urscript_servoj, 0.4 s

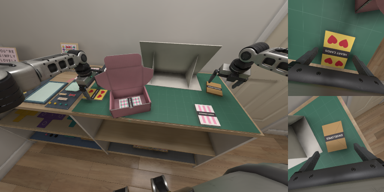R joints 81 84 -84 88 75 -72 45, 444 -559 95, 27 -21 -94, -63 -78 -1, 110. L joints 88 13 -104 37 101 -80 -88, 613 174 41, 0 0 -100, -93 37 0, 110. Torso joints 419. Base. Head -14 45. Camera 119 -19 435, 69 -17 -71, -24 -97 0
servoj([1.4111, 1.4690, -1.4653, 1.5405, 1.3163, -1.2618, 0.7918]) # right
rq_move(0) # right
servoj([1.5361, 0.2214, -1.8229, 0.6427, 1.7612, -1.3892, -1.5371]) # left
rq_move(0) # left
set_torso([0.419])
set_base([0.000, 0.000, 0.0000])
set_head([-0.2376, 0.7857])

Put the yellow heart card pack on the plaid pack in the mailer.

servoj([1.4120, 1.4693, -1.4646, 1.5408, 1.3166, -1.2632, 0.7913]) # right
servoj([1.5185, 0.1979, -1.8896, 0.6062, 1.8155, -1.3414, -1.5572]) # left
set_head([-0.2357, 0.7853])
